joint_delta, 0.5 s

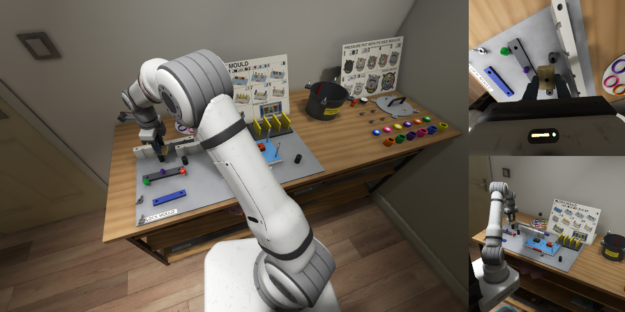R joints -39 38 85 0 57 -45, 529 387 117, 0 1 -100, 99 -10 0, 33. Torso joints 452. Base. Camera 0 142 678, 63 -6 -77, -10 -99 0

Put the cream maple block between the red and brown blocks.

R602399628499474335493 B500500500
